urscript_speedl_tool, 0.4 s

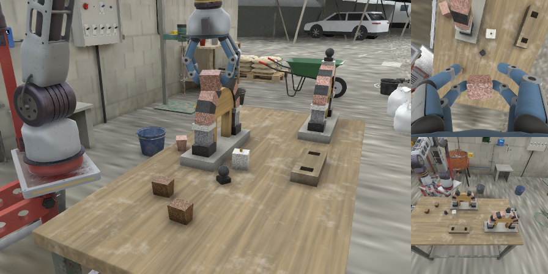R 16 131 757, 6 99 14, 98 -3 -19, 66, tips 18 -41 146, 18 41 146, -18 28 145, -18 -28 146. Base. Camera 423, 0 35 94, 100 0 0

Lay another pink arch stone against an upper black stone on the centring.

speedl(in_tool([0.275, -0.019, 0.015, -0.03, 0.16, 0.37]), a=5)
rq_move(122)
set_thumb([0.000, 0.000, 0.000])
set_index([0.000, 0.000, 0.000])
set_middle([0.000, 0.000, 0.000])
set_ring([0.000, 0.000, 0.000])
set_base([0.000, 0.000, 0.000])
